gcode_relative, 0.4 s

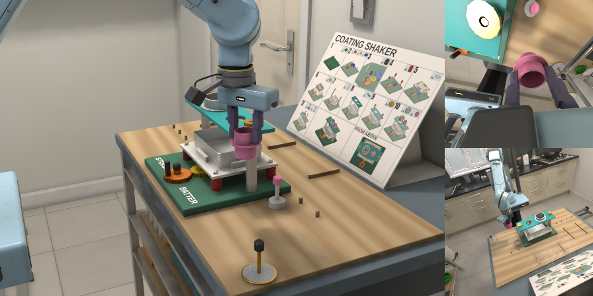R 565 -107 1047, 0 0 -100, 51 -86 0, 38. Camera 201 -891 1367, 36 85 -38, 92 -40 -2

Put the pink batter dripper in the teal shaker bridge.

G91 G1 X17.4 Y53.5 Z55.2 A0.0 B-0.1 C-0.3 S1.1
